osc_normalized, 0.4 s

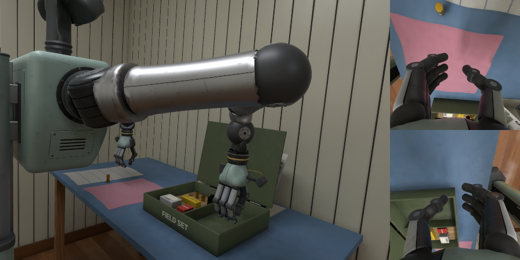R 412 -351 963, 1 1 -100, -100 0 -1, 28, tips 0 -24 145, 23 22 146, 0 22 146, -23 22 147. L 501 413 926, 1 -1 -100, 100 6 1, 28, tips 0 24 145, 23 -22 147, 0 -22 147, -23 -22 147. Base. Camera -158 -752 1266, 70 71 -11, 72 -70 7

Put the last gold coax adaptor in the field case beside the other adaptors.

[-0.001, 0.002, 0.001, 0.000, 0.000, 0.000, 0.55, 0.000, 0.000, 0.000, 0.000, 0.000, 0.000, 0.000, 0.000, 0.000, 0.000, 0.000, 0.000, -0.217, 0.498, -0.076, -0.001, 0.002, 0.264, 0.55, 0.000, 0.000, 0.000, 0.000, 0.000, 0.000, 0.000, 0.000, 0.000, 0.000, 0.000, 0.000, 0.000, 0.000, 0.000]
